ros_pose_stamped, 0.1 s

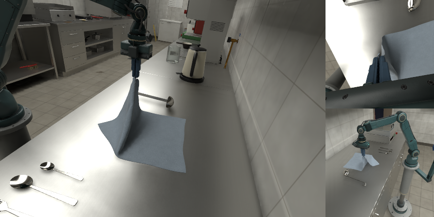R 475 -99 185, 0 1 -100, 73 -68 0, 3. Camera 216 -717 433, 48 71 -51, 86 -49 12
pose: {position: {x: 0.4753, y: -0.0986, z: 0.1846}, orientation: {x: -0.916, y: -0.400, z: -0.001, w: 0.003}}
gripper: {position: 0.0026}

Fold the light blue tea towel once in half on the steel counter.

pose: {position: {x: 0.5147, y: -0.1261, z: 0.1846}, orientation: {x: -0.946, y: -0.323, z: 0.002, w: 0.000}}
gripper: {position: 0.0050}
